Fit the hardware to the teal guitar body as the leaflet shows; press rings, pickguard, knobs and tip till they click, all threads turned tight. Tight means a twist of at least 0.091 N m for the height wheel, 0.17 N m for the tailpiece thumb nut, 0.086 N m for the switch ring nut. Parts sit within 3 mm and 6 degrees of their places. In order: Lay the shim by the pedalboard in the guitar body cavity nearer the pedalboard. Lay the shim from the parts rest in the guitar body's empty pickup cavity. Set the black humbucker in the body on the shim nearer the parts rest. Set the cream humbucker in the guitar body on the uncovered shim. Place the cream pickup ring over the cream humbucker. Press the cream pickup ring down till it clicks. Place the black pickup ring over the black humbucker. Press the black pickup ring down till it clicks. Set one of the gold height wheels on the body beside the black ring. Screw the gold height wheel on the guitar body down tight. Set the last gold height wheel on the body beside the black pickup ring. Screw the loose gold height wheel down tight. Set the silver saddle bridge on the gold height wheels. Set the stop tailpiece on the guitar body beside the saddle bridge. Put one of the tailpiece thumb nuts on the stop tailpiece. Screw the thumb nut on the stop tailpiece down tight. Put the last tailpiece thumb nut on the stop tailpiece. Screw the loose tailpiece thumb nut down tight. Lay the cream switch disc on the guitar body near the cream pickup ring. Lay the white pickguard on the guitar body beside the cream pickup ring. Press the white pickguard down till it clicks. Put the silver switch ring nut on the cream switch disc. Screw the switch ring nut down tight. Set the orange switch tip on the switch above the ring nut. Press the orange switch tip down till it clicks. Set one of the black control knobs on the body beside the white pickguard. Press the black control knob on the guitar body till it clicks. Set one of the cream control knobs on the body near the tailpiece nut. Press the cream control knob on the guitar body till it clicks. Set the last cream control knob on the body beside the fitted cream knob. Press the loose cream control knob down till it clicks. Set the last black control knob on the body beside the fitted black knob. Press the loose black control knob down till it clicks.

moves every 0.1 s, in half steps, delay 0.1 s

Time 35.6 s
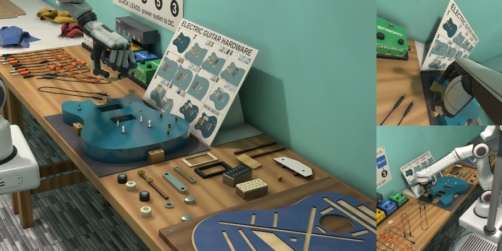C524 R442658688495598480593497463014t524541654i525590656m509564589r486560580l469559573e373552624

R513506378480574511500
R514508385482568511500
R513514403486556510500
R510518422488544508500
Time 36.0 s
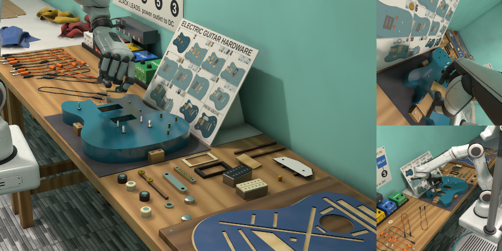C524 R444659664476595478565498424014t524541654i525590656m509564589r486560580l469559573e379553626

R505520450491530506500
R502518476493518503500
R502512490496508501500
hold
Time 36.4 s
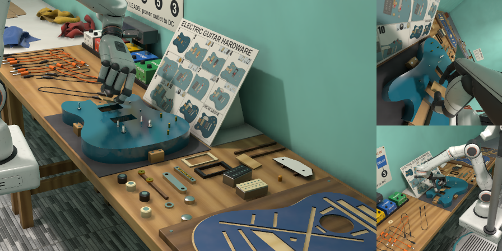C524 R444663658470593478552497415014t524541654i525590656m509564589r486560580l469559573e383555628

hold
hold
R500502500
R500504502
R499508504502500500500
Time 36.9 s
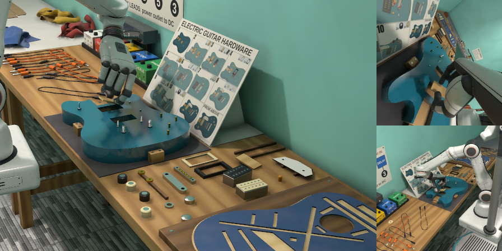C524 R444664658470593478552497415014t524541654i525590656m509564589r486560580l469559573e384555629

R497508504
R498508502502500502500
R500510500
R502510498
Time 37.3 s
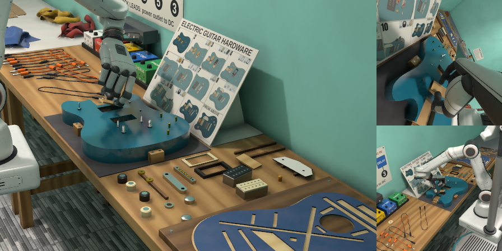C524 R444666659469593479552498415014t524541654i525590656m509564589r486560580l469559573e385555630

R502510498
R502510498
R502510500
R500508500
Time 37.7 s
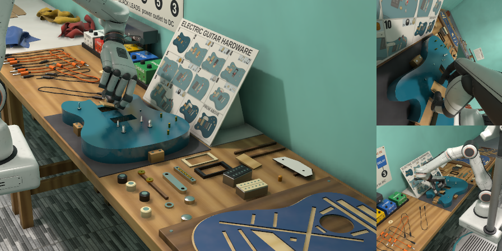C524 R445668659469593479552498415014t524541654i525590656m509564589r486560580l469559573e386556631

R498498498
hold
hold
hold
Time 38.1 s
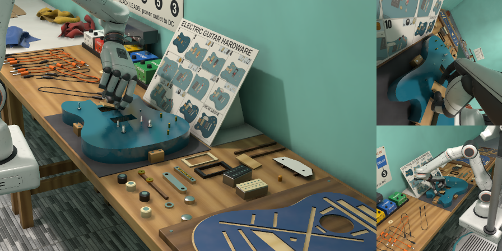C524 R445668659469593479552498415014t524541654i525590656m509564589r486560580l469559573e386556631

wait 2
Rt501504499i500496499
R500500500t500501500i500499500
Rt500499500i500501500
Rt500498500i500502500
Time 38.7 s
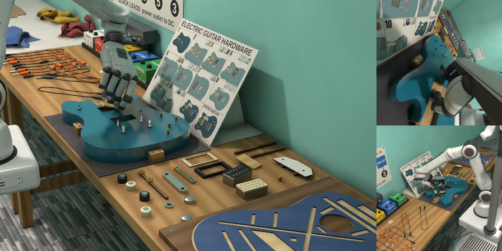C524 R445668659469593479552498415014t524541654i525590656m509564589r486560580l469559573e386556631

hold
hold
Rt500499500
hold
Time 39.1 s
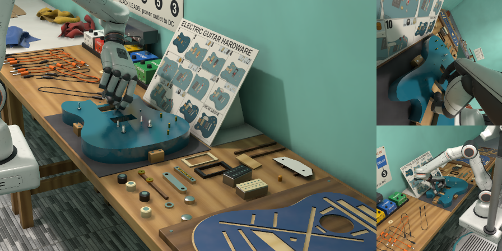C524 R445668660469593479552498415016t524540654i525591656m509564589r486560580l469559573e386556631

Rt500499500i500501500
hold
hold
Ri500501500
hold
Ri500501501r501500500l499500500
Ri500501501
hold
Rt500501500r499500500l501500500
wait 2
R500494498i499501501
R501486496t500499500i499502501
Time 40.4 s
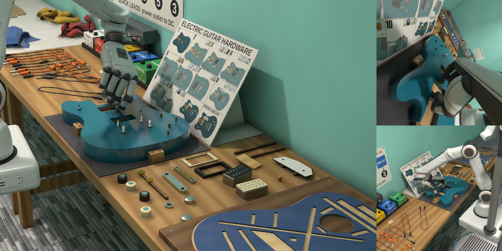C524 R445668660469593479552498415017t524540654i525593657m509564589r486560580l469559573e386556631

R503476492500494498500t500497500i500503500m500499504r500499502l501499502
R507470485503488496500m500498509r500499505l500500504
R529470462505474493500m500497511r500499505l501498505
R557470433506462491500t500500501m500499510r500498509l502496505
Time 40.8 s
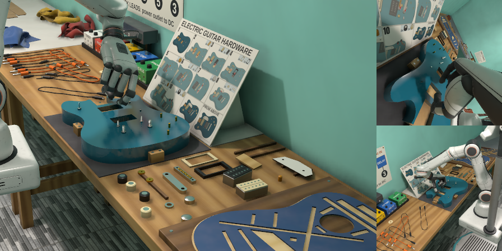C524 R448662656474594478561498421020t524537654i525596657m509561598r486559584l469558576e381553625

R573474420508456489500i499500500m500501507l501497505
R579482419508454487500r500499507l501499504
R576488426508456487500r500500503
R573492432508458489500m500500501r500500502l500500502
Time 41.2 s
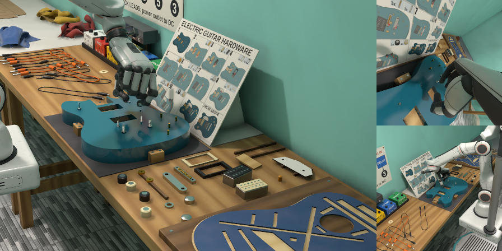C524 R465659639487597478583498444020t524537655i524596657m509562605r486557593l470555582e371550611

R570494437510460490500l500500502
R567496443510460490500
R567496445510462490500
R566498447510464492500
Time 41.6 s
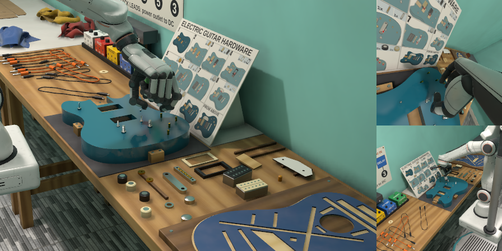C524 R480659628497598483596498471020t524537655i524596657m509562605r486557594l470555584e365549606

R566498449511464494500
R563498452511464494500
R556498459509470494500
R547500466507476493500
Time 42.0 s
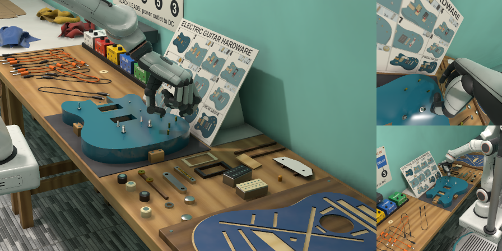C524 R494659619502600490600497496020t524537655i524596657m509562605r486557594l470555584e368549606

R540498470507482495500
R533498473507484497500
R530500477505484497500
R530502479505484497500
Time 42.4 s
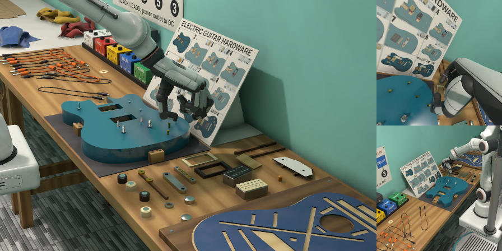C524 R502659614505600495600496509020t524537655i524596657m509562605r486557594l470555584e374550605

R532500479506484499500
R532502479506484499500
R536502478506482499500
R541502475506480499500
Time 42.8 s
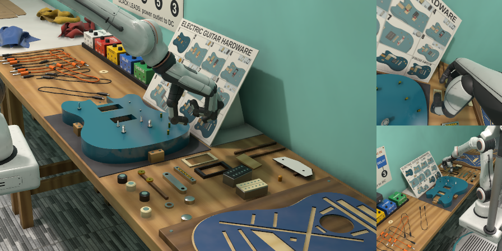C524 R509659609505600500598495521020t524537655i524596657m509562605r486557594l470555584e383551604

R552504469508474499500
R564508462510468500500
R572512460510466502500
R574514462510466502500
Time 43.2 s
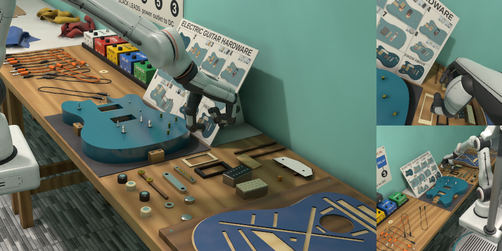C524 R523661602503600507591495542020t524537655i524596657m509562605r486557594l470555584e401558598

R569518467510470502500
R564522471510472502500
R557528476508474503500
R548534480508476503500
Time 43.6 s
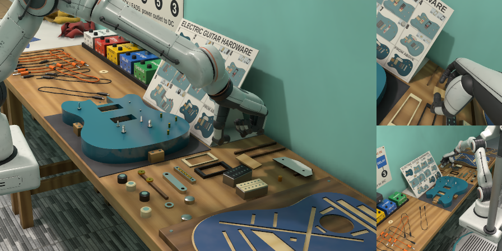C524 R537666597497599513579494561020t524537655i524596657m509562605r486557594l470555584e421572589

R535538488506480501500
R524540492504484501500
R511532498504490501500
R502522498502494500500
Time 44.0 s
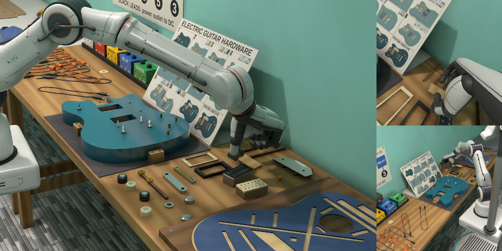C524 R543674595493598516571493570020t524537655i524596657m509562605r486557594l470555584e432585585

R500512500
hold
hold
hold
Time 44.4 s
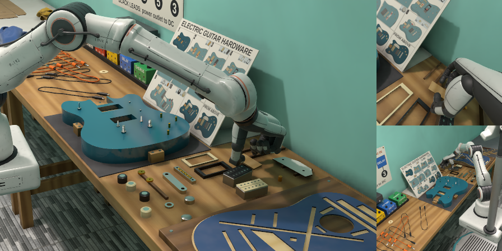C524 R543676595493598516570493571020t524537655i524596657m509562605r486557594l470555584e433586584

hold
hold
R498496502
R495496503
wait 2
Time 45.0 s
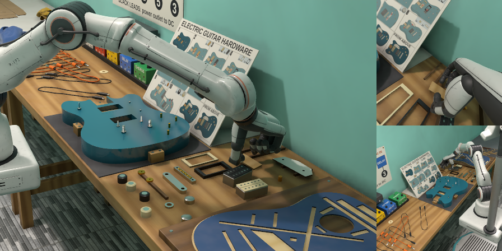C524 R543676595494598516570493571020t524537655i524596657m509562605r486557594l470555584e432585585

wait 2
R495498505500504498500
R494498509501506496500
R495498507
R495502503
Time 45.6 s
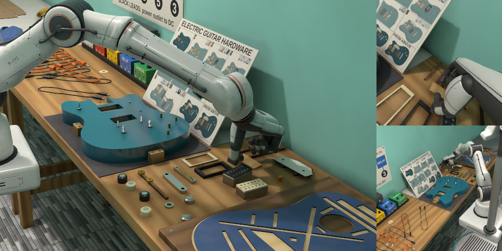C524 R542676596495599517572492569020t524537655i524596657m509562605r486557594l470555584e431583585

R497506504
R497508504
R498508502
R498508502
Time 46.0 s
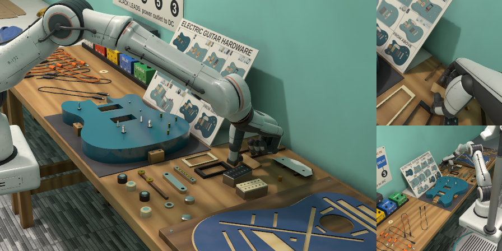C524 R542678597495599517572492569020t524537655i524596657m509562605r486557594l470555584e431583585

R498508502
R497510504
R497510504
R498498500
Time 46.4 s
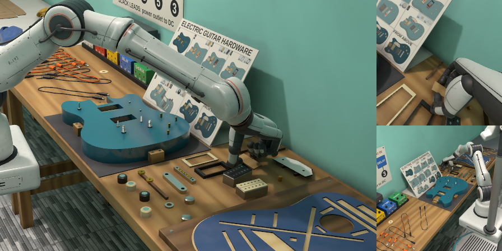C524 R542679597496599516572492569020t524537655i524595656m509562605r486557594l470555584e432584586

R496496499
Rt500500499i500501500
hold
hold
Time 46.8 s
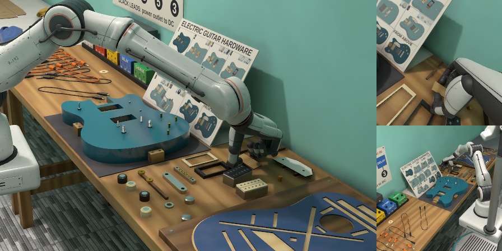C524 R542679597495599516572492569020t524537654i524596656m509562605r486557594l470555584e431584586

hold
R498492500
R498484502
R498478502t500500501
R500476500
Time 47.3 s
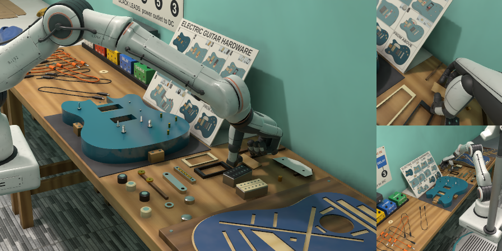C524 R542677597495599517572492569020t524537654i524596656m509562605r486557594l470555584e431583586

R505478493
R508484487498500500500
R506498487
R506508491
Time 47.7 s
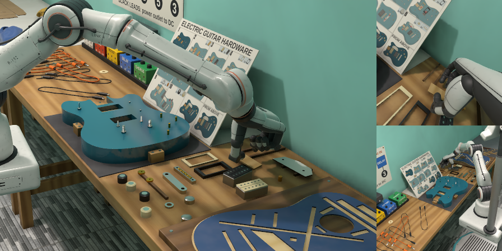C524 R544674595496599516572492569020t524537655i524596656m509562605r486557594l470555584e431584585

R503508496
hold
hold
R496498499
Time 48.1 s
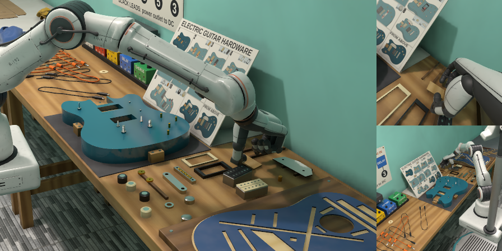C524 R544675594495599516572492569020t524537655i524596656m509562605r486557594l470555584e432585585

hold
R493498503
R491498506498502502500
R491498506
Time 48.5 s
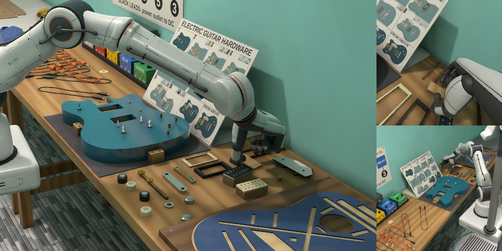C524 R543676594495599515572493569020t524537655i524596656m509562605r486557594l470555584e431584585

R493500505
R495504503
R497506504
R497508504
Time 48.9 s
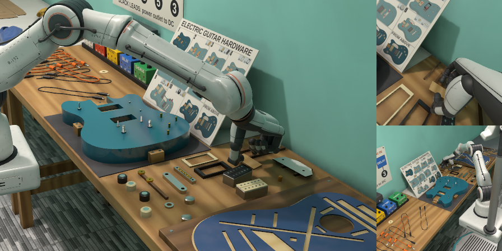C524 R543677595495599515572493569020t524537655i524596656m509562605r486557594l470555584e431583585

R498510502
R498510502
R496510501
R495508503
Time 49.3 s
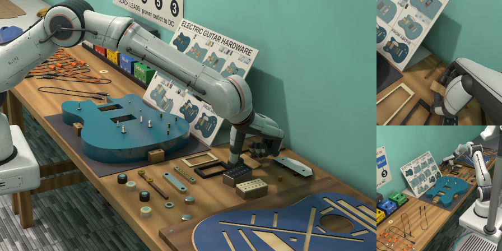C524 R542679595495599515572494569020t524537655i524596656m509562605r486557594l470555584e432584585

R497508504
R497510504
R498496500
hold
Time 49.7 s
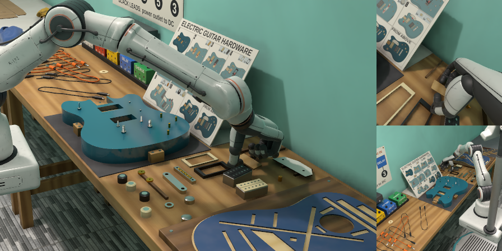C524 R542680595494599514572494569021t524537655i524596656m509562605r486557594l470555584e432584586

Rt500500499
hold
hold
hold
R498494500500500498500
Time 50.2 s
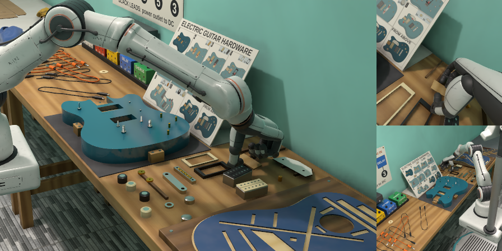C524 R542679595495599515572494569020t524537654i524596656m509562605r486557594l470555584e432584586

R498492500498500498500t501502500i500497500
R498492502t501505501i501495500
hold
Ri500495500
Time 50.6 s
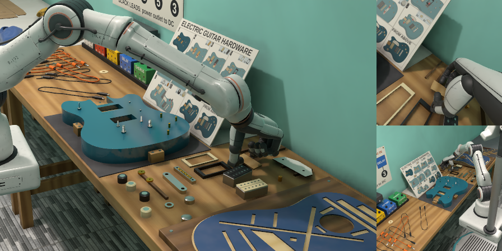C524 R542679595496599514572494569014t525541655i525592656m509562605r486557594l470555584e431583586

Ri500495500
Rt500498500i500499500
R498498500t499500499i500498499
Rt500503498i501497498m500500496r499501496l500501497
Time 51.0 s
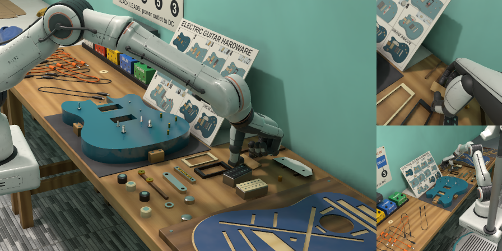C524 R542679595496599514572494569014t524541655i525590657m509562605r486557594l470555584e431583586

Rt500506498i501493498r500500496l501501496
Rm500500495r500500496
Rm500500495r500500496l501501496
Rt501507498i501493497r500500496
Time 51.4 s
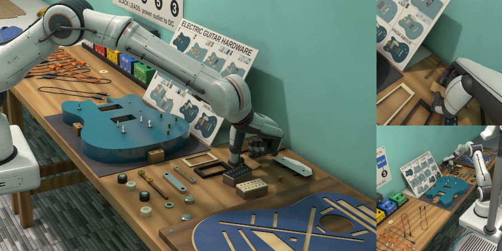C524 R542679595496599514572494569014t524541655i525589657m509562599r486557588l470556579e431583586

Rm500500496r500501496l501501497
Rm500500496r500501496l500501497
R498494500
R498488500m500500496r499501496l500501497
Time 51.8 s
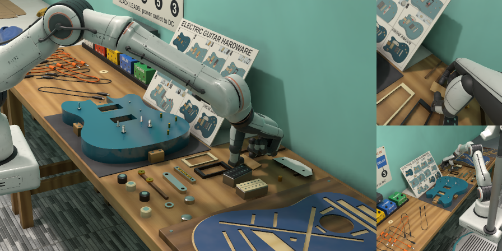C524 R542678595496599514572494569014t524541655i525589657m509562594r486558583l470558575e431583586

R498480502
R498478502m500501497r499501497l500501498
R496472501500504498500
R491462503498508498500m500502498r500502499l500501499
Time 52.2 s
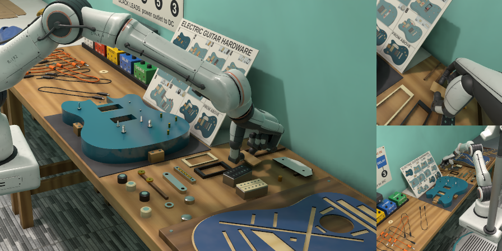C524 R542674595496599514573493568014t525541655i525589657m509563590r486559580l469559572e430581586

R482450509496516497500
R471444517494524497500
R457448523493528495500
R449456525491530494500
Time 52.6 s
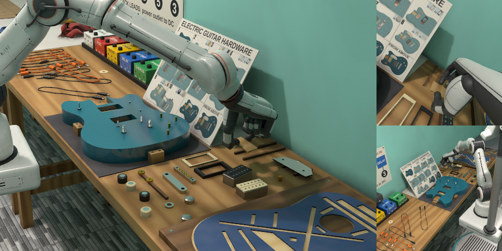C524 R537664598501599511583493556015t525541655i525589657m509564589r486560580l469560572e417569591

R441468532491532496500
R437476534490532498500
R437480536490532498500
R440484532488532498500
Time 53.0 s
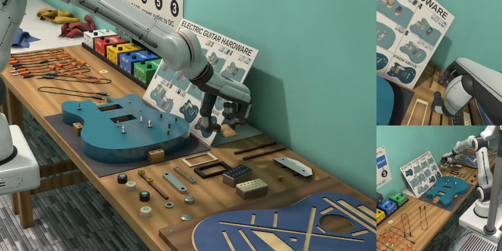C524 R524659604506600504594493534015t525541655i525589657m509564589r486560580l469560572e398556600

R448490527490528500500
R457492523492522501500
R464494520494520501500
R466496518494518501500
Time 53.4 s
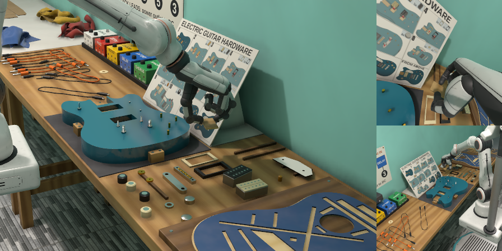C524 R515657609507600497599494515015t525541655i525589657m509564589r486560580l469560572e385552604

R469496517494516501500
R469496517494516501500
R469496517493518503500
R468498519493520503500
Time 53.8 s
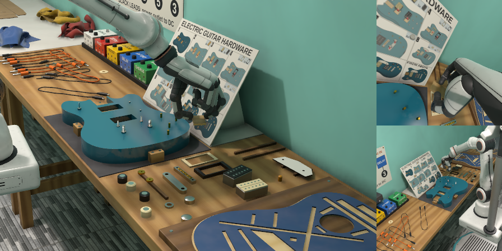C524 R508656613506600492600494503015t525541655i525589657m509564589r486560580l469560572e378550606

R464498520493522503500
R457498523491524503500
R448498529489530502500
R441498532489536502500
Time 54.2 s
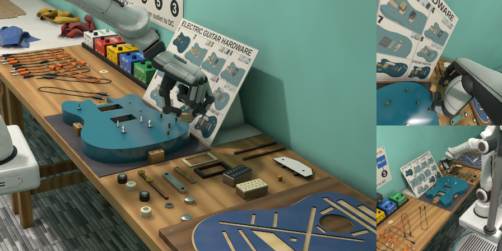C524 R498656618503599486599495485015t525541655i525589657m509564589r486560580l469560572e372550607

R435498535489538504500
R433500537489540506500
R430502538488540508500
R430504538490542510500
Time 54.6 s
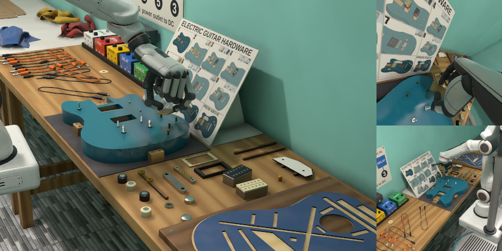C524 R484656625497598478590494458015t525541655i525589657m509564589r486560580l469560572e370550608

R428506540492542513500
R424510541492542513500
R422514541491544515500
R422518541491544515500
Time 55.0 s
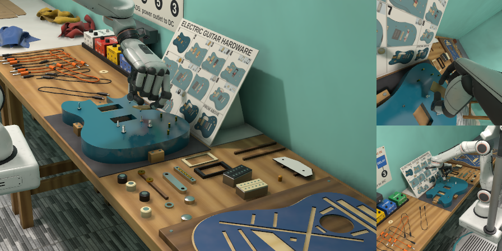C524 R468657633484596475573494432015t525541655i525589657m509564589r486560580l469560572e376550613

R433524535493540515500
R448530527496532513500
R469528515498522512500
R485520505501514508500
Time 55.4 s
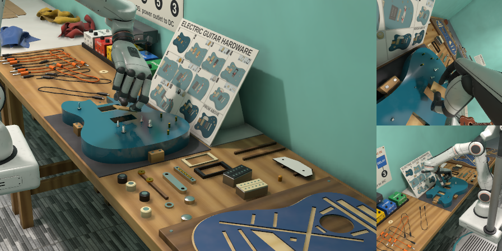C524 R456662639473593476556495417015t525541655i525589657m509564589r486560580l469560572e382553621

R494510501
hold
R498500500500500502500
R498500498500500502500
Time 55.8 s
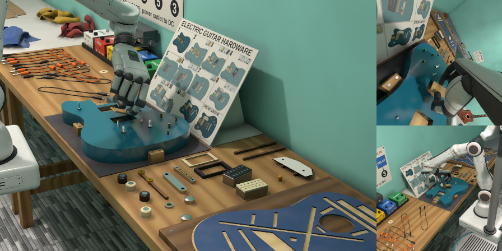C524 R456664639470593477553496415015t525541655i525589657m509564589r486560580l469560572e384553622

hold
hold
R500504500502502500500
R502508500502504502500
